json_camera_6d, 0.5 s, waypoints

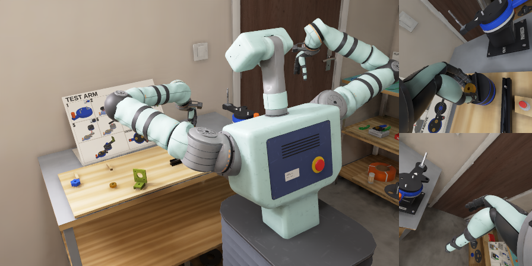R 399 -229 1365, 5 91 41, -8 -40 91, 81, tips 12 -10 103, 18 89 104, 3 89 105. L -32 -30 1425, 5 91 41, -23 41 -89, 20, tips 13 -22 105, 20 -55 106, 6 -54 106. Base. Camera 692, -5 -91 -41
{"right": {"position": [0.399, -0.229, 1.365], "rotation": [-0.996, 0.078, -0.049, -0.076, -0.403, 0.912], "gripper": 0.081, "thumb": [0.012, -0.010, 0.103], "index": [0.018, 0.089, 0.104], "middle": [0.003, 0.089, 0.105]}, "left": {"position": [-0.032, -0.030, 1.425], "rotation": [0.972, 0.048, -0.229, -0.228, 0.406, -0.885], "gripper": 0.020, "thumb": [0.013, -0.022, 0.105], "index": [0.020, -0.055, 0.106], "middle": [0.006, -0.054, 0.106]}, "base": [0.000, 0.000, 0.000]}

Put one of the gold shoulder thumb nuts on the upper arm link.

{"right": {"position": [0.399, -0.229, 1.365], "rotation": [-0.996, 0.078, -0.049, -0.077, -0.403, 0.912], "gripper": 0.081, "thumb": [0.012, -0.010, 0.104], "index": [0.018, 0.088, 0.104], "middle": [0.003, 0.089, 0.105]}, "left": {"position": [0.084, -0.093, 1.476], "rotation": [0.922, 0.113, -0.370, -0.383, 0.395, -0.835], "gripper": 0.018, "thumb": [0.013, -0.023, 0.105], "index": [0.019, -0.054, 0.105], "middle": [0.006, -0.054, 0.105]}, "base": [0.000, 0.000, 0.000]}
